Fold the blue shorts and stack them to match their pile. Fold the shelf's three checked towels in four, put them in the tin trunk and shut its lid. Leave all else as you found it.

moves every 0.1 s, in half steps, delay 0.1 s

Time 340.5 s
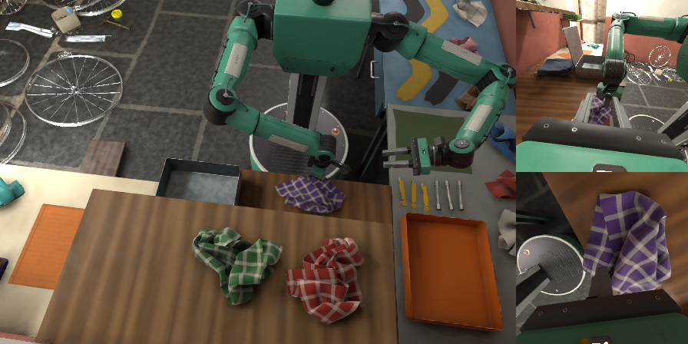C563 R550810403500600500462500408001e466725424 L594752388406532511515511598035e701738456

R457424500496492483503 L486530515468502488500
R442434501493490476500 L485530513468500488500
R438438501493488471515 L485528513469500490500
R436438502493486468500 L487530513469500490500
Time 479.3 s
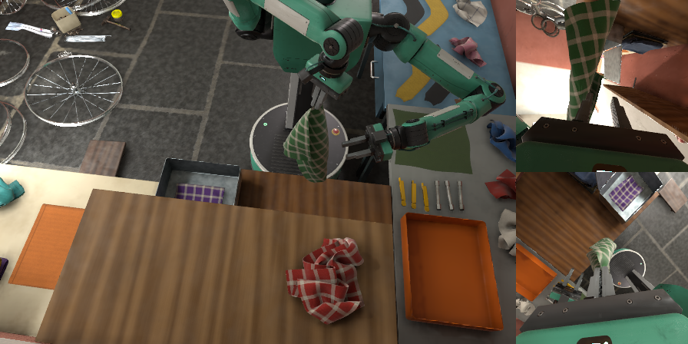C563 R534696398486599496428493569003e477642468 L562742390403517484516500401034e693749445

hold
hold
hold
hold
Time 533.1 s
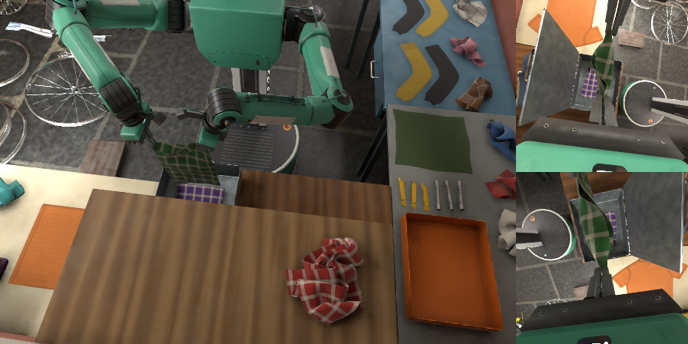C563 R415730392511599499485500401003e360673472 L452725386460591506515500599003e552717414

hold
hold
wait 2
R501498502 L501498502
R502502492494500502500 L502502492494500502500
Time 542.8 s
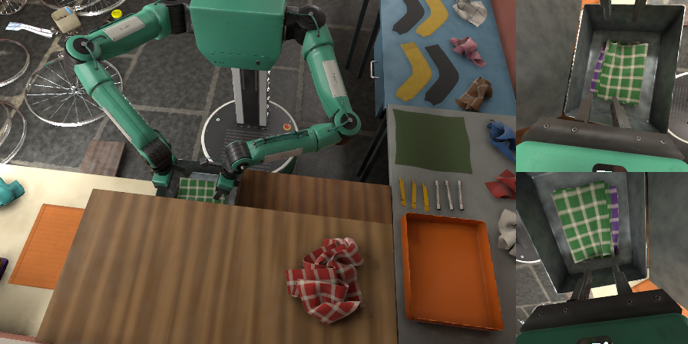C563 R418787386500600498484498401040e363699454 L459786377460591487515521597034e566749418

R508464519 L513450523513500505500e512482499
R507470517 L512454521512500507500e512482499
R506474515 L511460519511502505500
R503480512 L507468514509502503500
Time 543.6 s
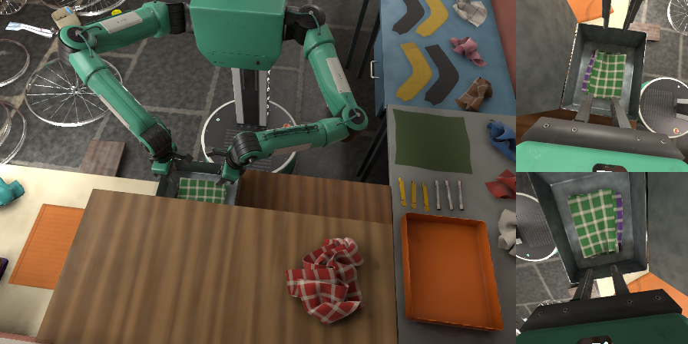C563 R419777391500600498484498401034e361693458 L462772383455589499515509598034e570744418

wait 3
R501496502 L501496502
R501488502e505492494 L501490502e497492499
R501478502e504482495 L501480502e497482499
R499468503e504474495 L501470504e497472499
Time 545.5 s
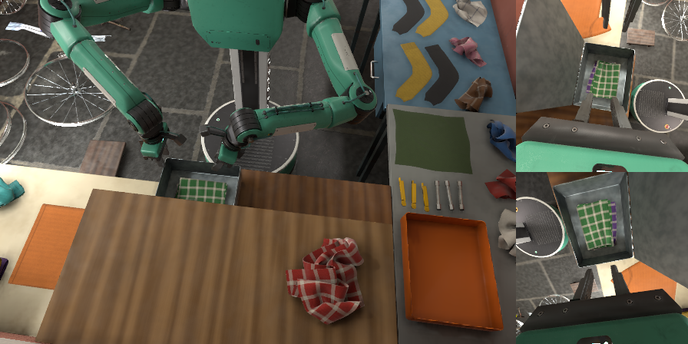C563 R419749391500600498484498401034e361667458 L462744383455589499515509598034e570718418

R502458503e504464495 L501458502e497462499
R501458502e504464495 L501458502e497462499
R499460503e504466495 L501460504e497462499
R499458503e504466495 L499458503e497462499
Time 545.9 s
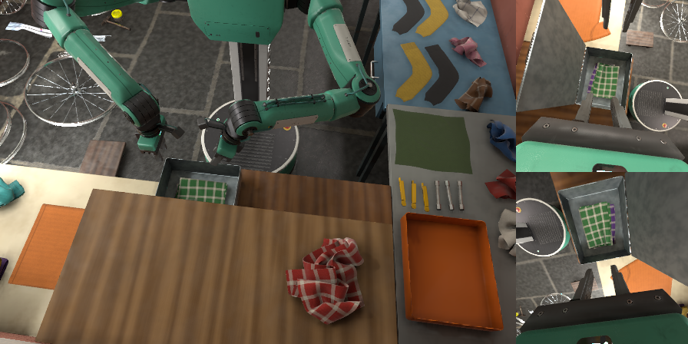C563 R419740391500600498484498401034e361658458 L462735383455589499515509598034e570709418

R499462503e504466495 L501462502e496464501
R501458502e505464494 L501458502e496462501
R501458502e504464495 L502456503e497460499
R501456502e504464495 L501456504e497460499
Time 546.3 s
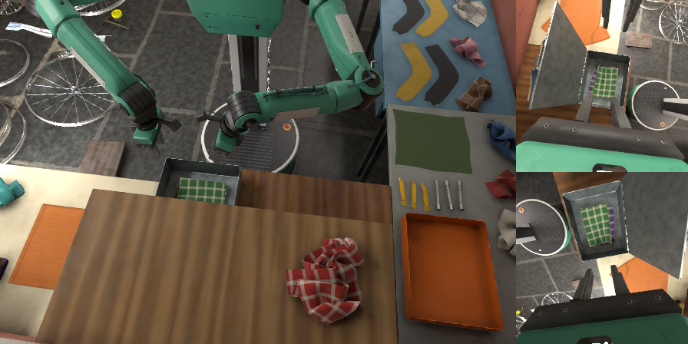C563 R419732391500600498484498401034e361650458 L462727383455589499515509598034e570701418

R502456503e504462495 L499456503e494460499
R501456504e504462495 L499458503e494460499
R499460503e505464494 L501460502e497462499
R499470503e504470492 L501470502e498468501
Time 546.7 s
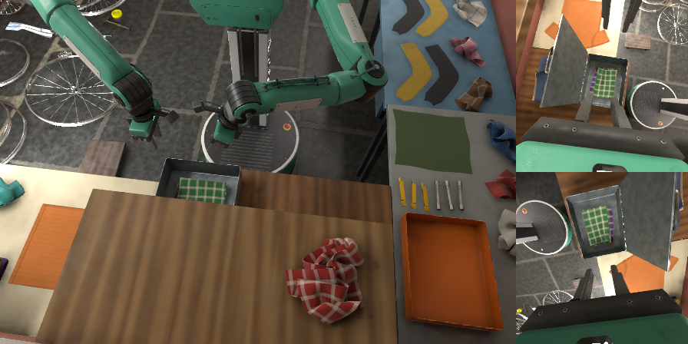C563 R419723391500600498484498401034e361641458 L462718383455589499515509598034e570691418

R501480502e504480492 L501480502e497478499
hold
R501496502
hold
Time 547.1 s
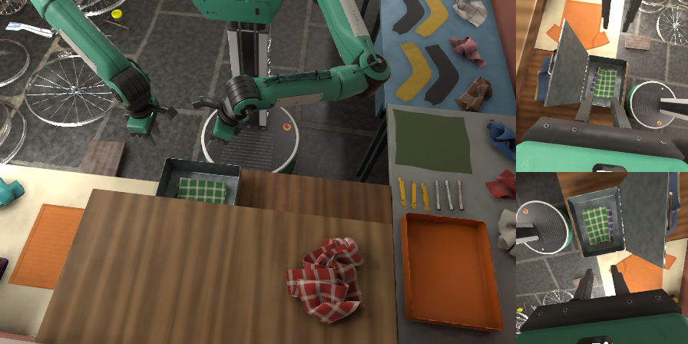C563 R419720391500600498484498401034e361636458 L462715383455589499515509598034e570686418

hold
hold
R504488502500492500500 L509494506500494500500
R507478500500484500500 L520490508502488499500
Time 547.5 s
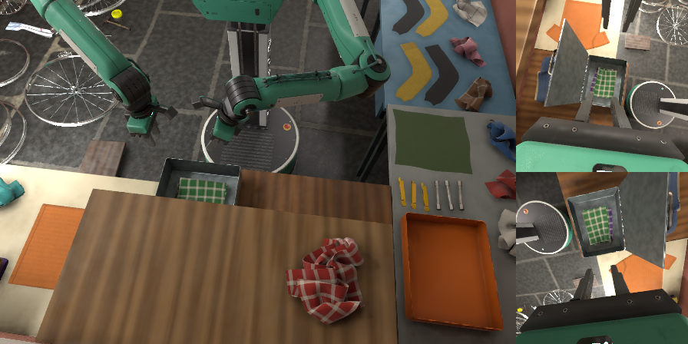C563 R419720391500600498485498401034e361636458 L462715383455589499515509599034e570687418

R512468497501476502500 L533488509503480498500
R515460494501470502500 L540486509504476495500
R517456493500468500500 L543486510505472494500
R514456493500468500500 L542486512507472495500
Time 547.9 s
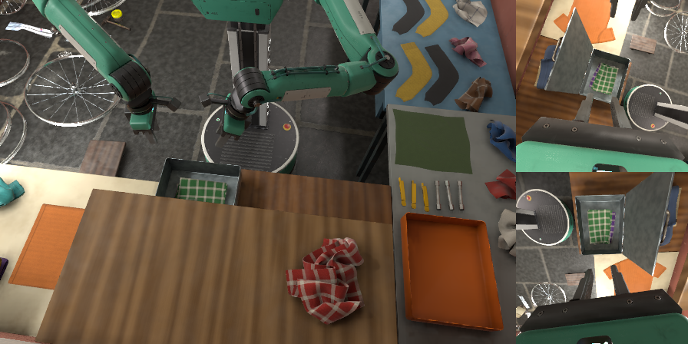C563 R422713389499600499504499400034e362634458 L469713384458591494500506600034e575685420

R514456493500466500500 L542486512505472497500
R514456493502466499500 L541486511504472495500
R514456493503466501500 L542484512505474494500
R515458494501466502500e522488490 L542486512507474495500
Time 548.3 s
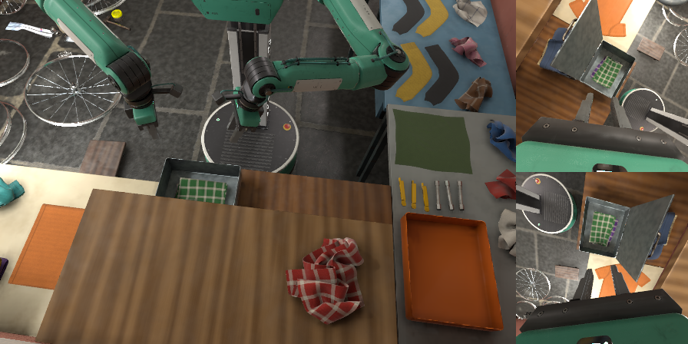C563 R425704387500600500529499404034e364633457 L478710386463592489479503598034e582683422

R514458493500468500500 L541486511505472497500
R517456493500468500500 L542486512504472495500
R520462491500468500500 L542486512505474494500
R524468489500468500500 L542486512507474495500e525486512
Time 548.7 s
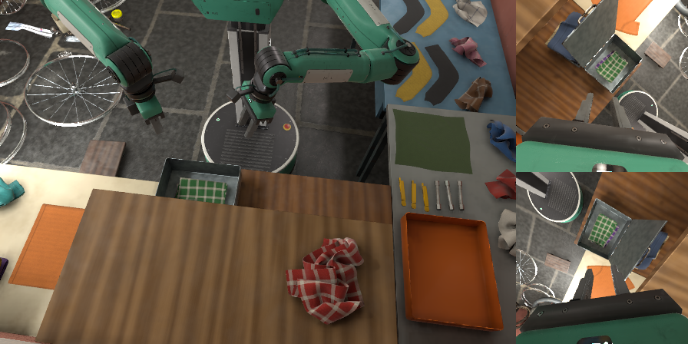C563 R428695385500600500551500414034e368630456 L487707388469594485459501591034e588681425

R529470485500466500500 L542486512505472497500e522482511
R529470485500466500500 L542486512504472495500
R530470487500468500500 L542488512505472494500
R529470485500468500500 L541486513507474495500
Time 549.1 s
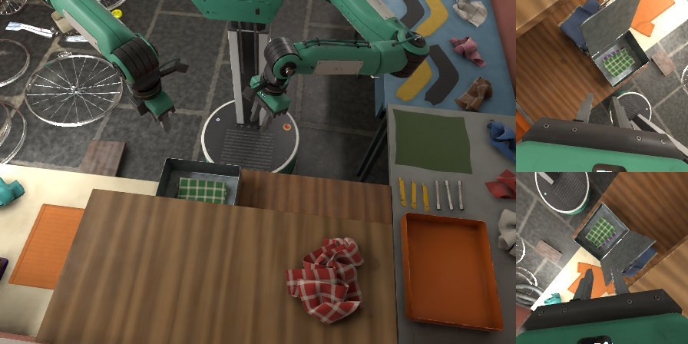C563 R434689381500600500571500430034e373629452 L497705390475595483441499581034e594677427

R529470485500466500500 L541486513507474495500
R529470485500466500500 L542486512504472495500
R529470485498468501500 L542486512504472495500
R528470488498468501500 L542486515505472494500
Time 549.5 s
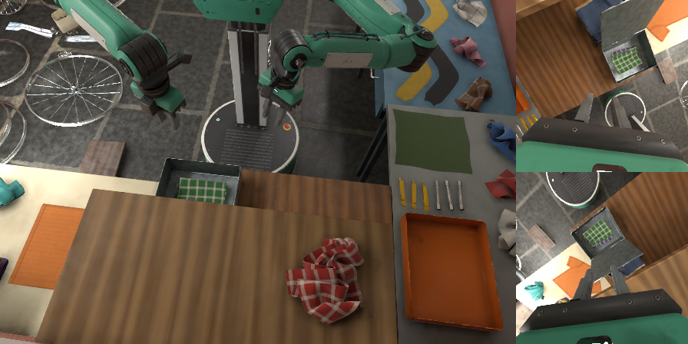C563 R441683377500600501586500449034e380629449 L506702392482597482426499567034e599675430

R528470488500466500500 L542486515505472494500
R527472486500466500500 L539486515505474497500
R524474486499470498500 L535486512505476497500
R522478490499476498500 L531488510504478495500
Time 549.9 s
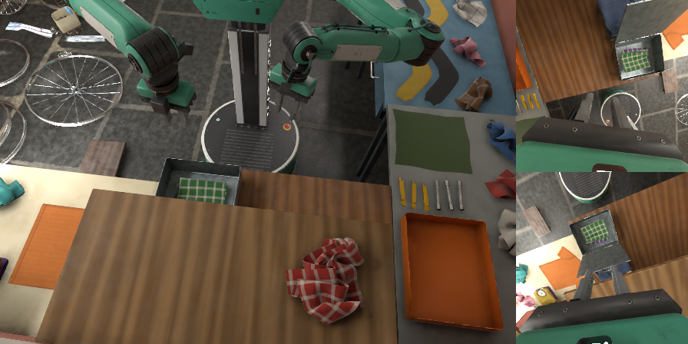C563 R447677373500600500596500472034e388629446 L515700394489598483414499551034e604673434

R515482494500482500500 L523490509502484496500
R508486497500486500500 L516492509503490498500
R503492501 L506494505502494499500
L499498503
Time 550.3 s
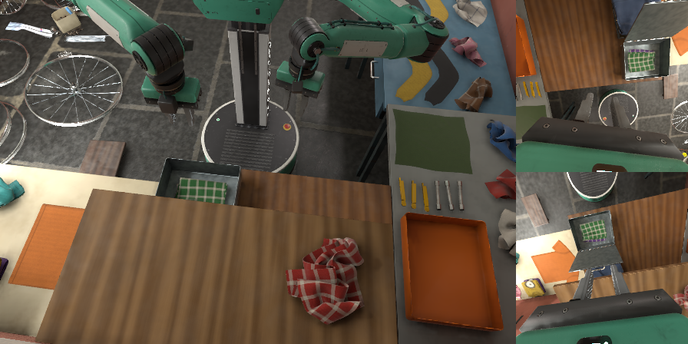C563 R450673371500600500599500485034e393629444 L520698396493598484409500541034e606672435

hold
hold
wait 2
R496498505 L496498505
hold
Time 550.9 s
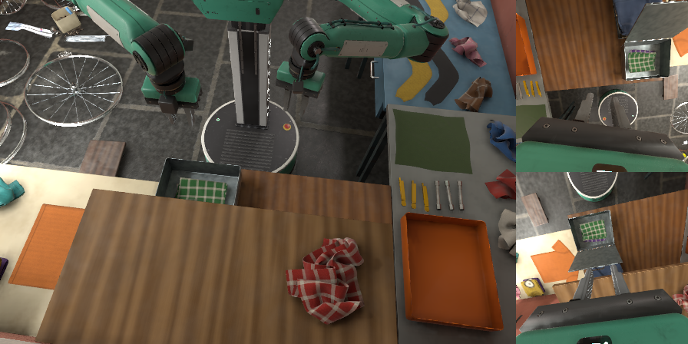C563 R450673371500600500599500485034e393629444 L520698395493598484409500541034e606672436

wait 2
R498498504
hold
B501502500
B505509500
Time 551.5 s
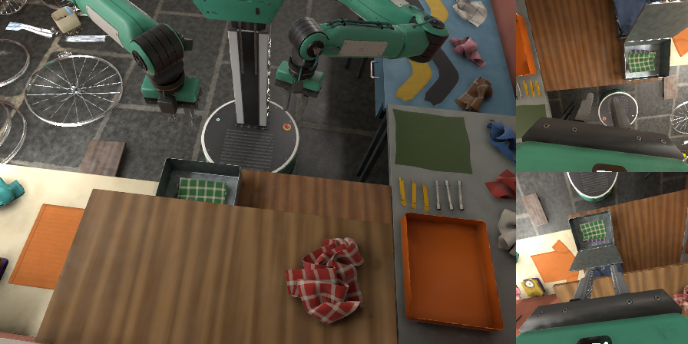C563 R450673371500600500599500485034e393629444 L520698396493598484409500541034e606672435

B510519500
B516529500
B521538500
B525545500
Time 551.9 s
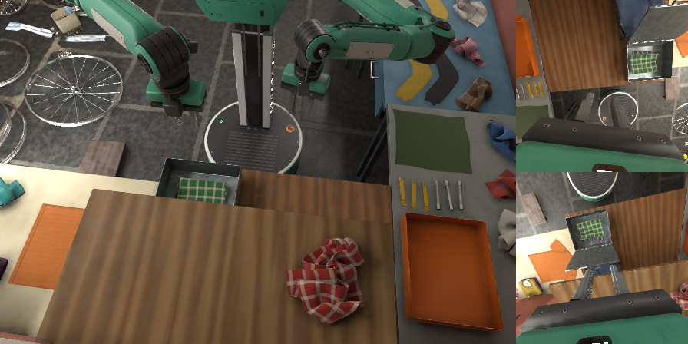C563 R455673367501600500599499485034e399629439 L525698391493598484409501541034e613672430

B528551500
B531555500
B532558500
L499498503 B532558501
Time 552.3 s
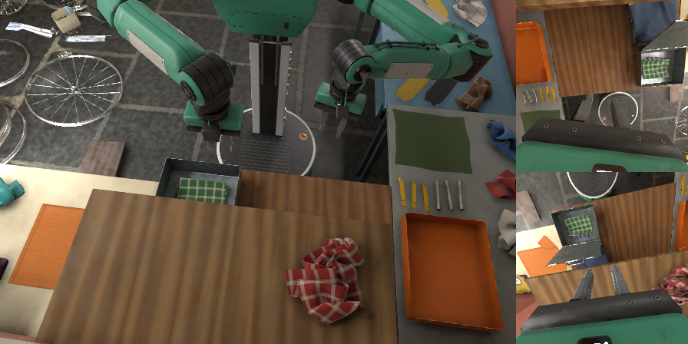C563 R476673351500600500599500485034e419629424 L545698376493598484409500541034e632672415

B531557501
B530554500
B528549500
B524543500
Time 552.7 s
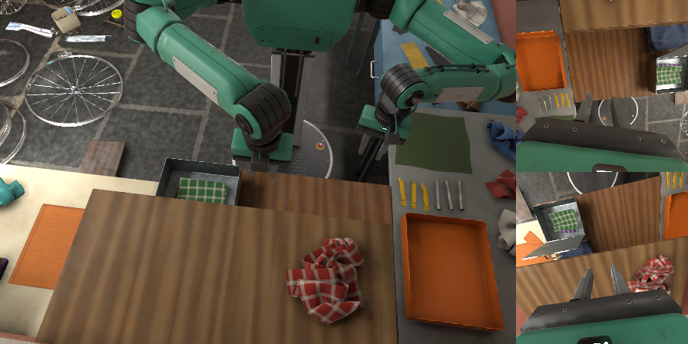C563 R499674334500600501599500485034e441628407 L568699358493598484409500540034e654672398

B520536500
B515527500
B510517501
B504508501
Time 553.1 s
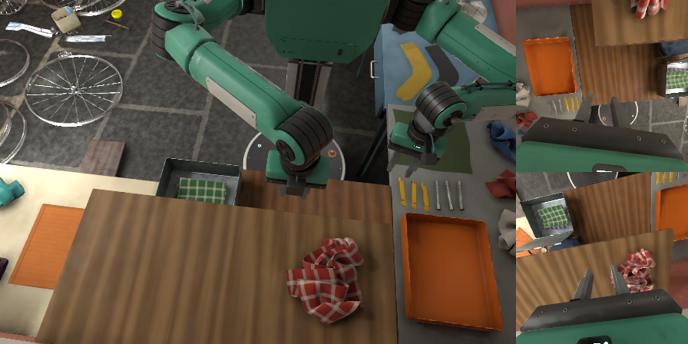C563 R513674322500600501599500485034e455628396 L583699347493598484409500541034e668672387

hold
hold
hold
hold
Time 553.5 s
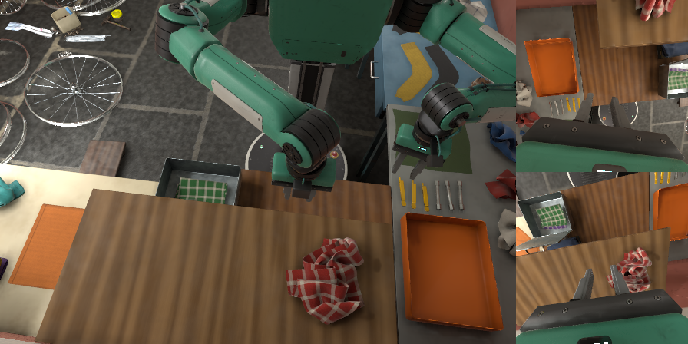C563 R514673322500600500599500485034e456628395 L584698347493598484409500540034e670672386

hold
hold
hold
hold
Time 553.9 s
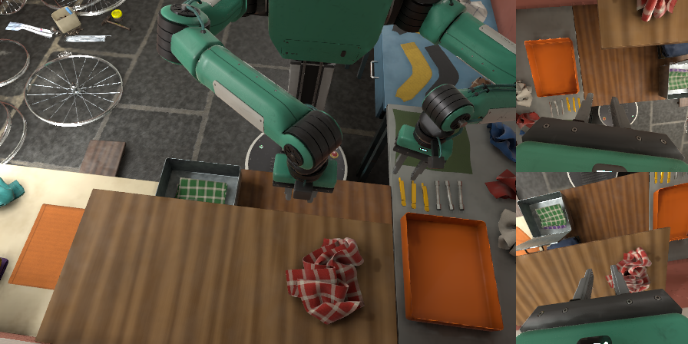C563 R515674321500600501599500485034e457629394 L585699346493598484408500540034e671672386

hold
R497502499500512500500
R498504494500528500503
R498508489500544500500
